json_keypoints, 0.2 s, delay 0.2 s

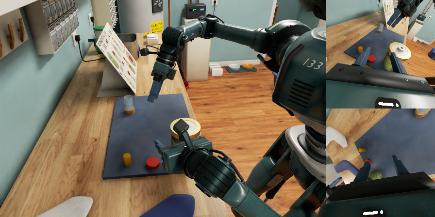R 520 -125 167, 36 27 -89, -19 -92 -35, 62. L 479 117 167, 33 -89 -32, -94 -35 2, 58. Base. Camera 510 609 578, -3 -85 -53, -100 5 -2
{"right": {"points": [477.3, -157.1, 274.6, 528.1, -86.8, 182.0, 512.5, -162.3, 152.8]}, "left": {"points": [439.3, 223.2, 205.1, 442.3, 102.8, 167.5, 515.2, 130.2, 166.1]}, "base": [0.0, 0.0, 0.000]}

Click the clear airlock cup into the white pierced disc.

{"right": {"points": [508.6, -257.3, 230.7, 565.0, -175.7, 151.6, 588.4, -252.3, 132.2]}, "left": {"points": [520.4, 162.9, 209.5, 536.0, 56.5, 146.0, 597.5, 88.7, 145.1]}, "base": [-0.2, 0.0, 0.000]}
